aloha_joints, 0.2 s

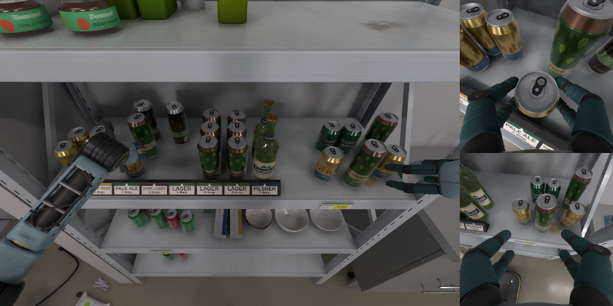R joints -7 35 44 137 60 -99 87, 417 -403 208, 70 9 -71, 14 -99 0, 75, tips 19 -46 131, 19 46 131, -19 46 131, -19 -45 131. L joints 25 41 -25 109 14 -85 143, 581 328 92, 63 29 -72, 42 -91 0, 52, tips 19 34 131, 19 -34 131, -19 -36 131, -19 36 131. Torso joints 933. Base. Head 0 45. Camera 135 0 556, 70 0 -71, 0 -100 0
[0.443, 0.718, -0.435, 1.911, 0.241, -1.484, 2.502, 0.47, 0.019, 0.034, 0.131, 0.019, -0.034, 0.131, -0.019, -0.036, 0.131, -0.019, 0.036, 0.131, -0.117, 0.613, 0.768, 2.389, 1.041, -1.723, 1.517, 0.67, 0.019, -0.046, 0.131, 0.019, 0.046, 0.131, -0.019, 0.046, 0.131, -0.019, -0.045, 0.131, 0.933, 0.000, 0.000, 0.000, -0.001, 0.786]

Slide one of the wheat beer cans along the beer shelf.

[0.443, 0.717, -0.435, 1.911, 0.242, -1.485, 2.502, 0.38, 0.019, 0.033, 0.130, 0.019, -0.031, 0.130, -0.019, -0.033, 0.131, -0.019, 0.033, 0.131, -0.117, 0.613, 0.768, 2.389, 1.041, -1.723, 1.517, 0.67, 0.019, -0.046, 0.131, 0.019, 0.045, 0.131, -0.019, 0.046, 0.131, -0.019, -0.045, 0.131, 0.933, 0.000, 0.000, 0.000, 0.001, 0.786]
